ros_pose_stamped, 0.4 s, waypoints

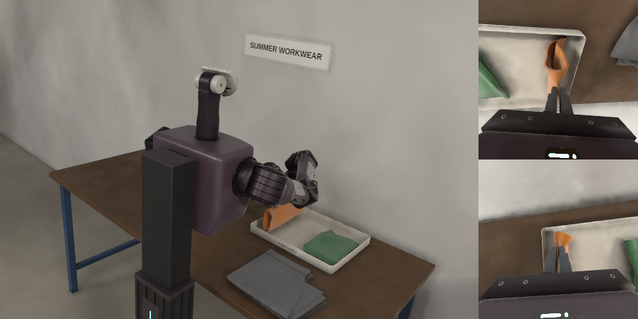R 711 11 933, 44 8 -89, -7 -99 -12, 4. L 537 23 933, 45 8 -89, 7 99 13, 5. Base. Camera -841 -809 1757, 74 56 -36, 62 -78 8
right_pose: {position: {x: 0.7114, y: 0.0114, z: 0.9327}, orientation: {x: -0.972, y: 0.046, z: -0.227, w: 0.050}}
right_gripper: {position: 0.0043}
left_pose: {position: {x: 0.5372, y: 0.0232, z: 0.9334}, orientation: {x: 0.047, y: 0.971, z: 0.054, w: 0.227}}
left_gripper: {position: 0.0046}
base: {forward: 0.0000, left: 0.0000, turn_left: 0.000}

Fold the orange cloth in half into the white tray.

right_pose: {position: {x: 0.7094, y: -0.0232, z: 0.9040}, orientation: {x: -0.969, y: 0.054, z: -0.227, w: 0.084}}
right_gripper: {position: 0.0063}
left_pose: {position: {x: 0.5348, y: -0.0111, z: 0.9049}, orientation: {x: 0.052, y: 0.969, z: 0.082, w: 0.229}}
left_gripper: {position: 0.0064}
base: {forward: -0.0001, left: 0.0000, turn_left: 0.000}
